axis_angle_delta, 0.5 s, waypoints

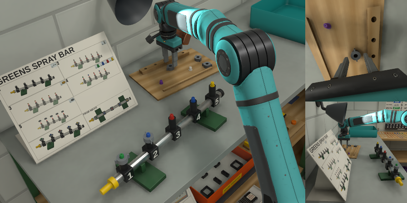R 934 -150 44, 0 0 -100, 98 18 0, 45. Base. Camera -133 446 782, 72 -33 -61, -49 -87 -10

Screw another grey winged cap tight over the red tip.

position: -0.1 0.3 -1.8
base: 0.0 0.0 0.0
